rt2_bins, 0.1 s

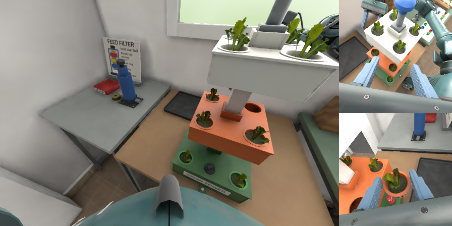R 485 -234 303, 4 84 -53, 100 -5 0, 52. L 336 -18 493, 5 -72 -69, -100 -7 0, 61. Base. Head 0 42. Camera 113 0 466, 74 0 -67, 0 -100 0

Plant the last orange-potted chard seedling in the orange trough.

0 112 124 131 127 128 138 137 128 128 128 128 128 128 113 128 128 128 128 128
